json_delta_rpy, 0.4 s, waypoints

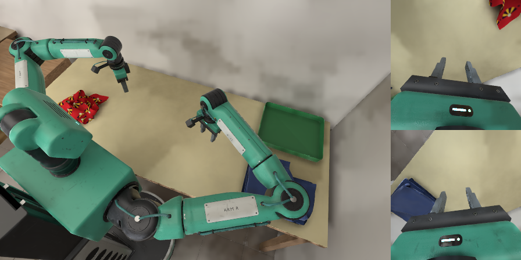R 480 -217 251, -1 0 -100, 25 97 0, 50. L 481 262 250, 0 -1 -100, 51 86 -1, 50. Base. Camera 42 -415 1006, 47 28 -84, 56 -83 4

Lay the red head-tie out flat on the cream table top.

{"right": {"position": {"x": -0.4, "y": 0.5, "z": 0.3}, "rotation": {"roll": 0.1, "pitch": 0.0, "yaw": 0.0}}, "left": {"position": {"x": -0.4, "y": 0.5, "z": 0.0}}, "base": {"forward": -32.7, "left": 120.2, "turn_left": 5.3}}
